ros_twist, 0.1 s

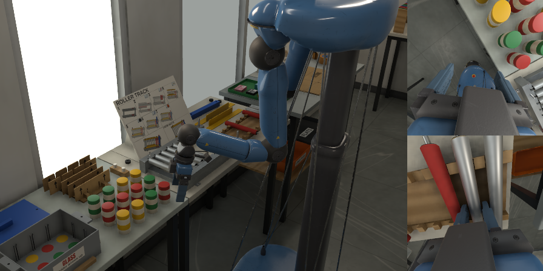R 357 -593 29, 0 0 -100, -12 -99 0, 33. L 302 401 148, 13 11 -99, 64 -77 0, 94. Base. Camera -411 1544 1081, 42 -78 -47, -88 -48 2

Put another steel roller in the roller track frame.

right_twist: {linear: {x: 0.000, y: 0.000, z: 0.000}, angular: {x: 0.02, y: -0.03, z: 0.00}}
right_gripper: {position: 0.000}
left_twist: {linear: {x: 0.000, y: 0.000, z: 0.000}, angular: {x: 0.00, y: 0.00, z: 0.00}}
left_gripper: {position: 0.094}
cmd_vel: {linear: {x: 0.000, y: 0.000}, angular: {z: 0.00}}
